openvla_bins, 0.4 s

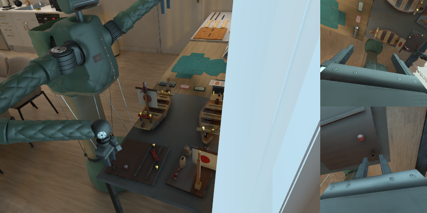R -242 267 1080, 7 81 59, -37 57 -73, 32. L 34 -560 1254, 8 81 59, -26 58 -77, 110. Camera 907, -8 -81 -58

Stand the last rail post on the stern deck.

129 127 129 128 128 128 74 128 128 128 128 128 128 255
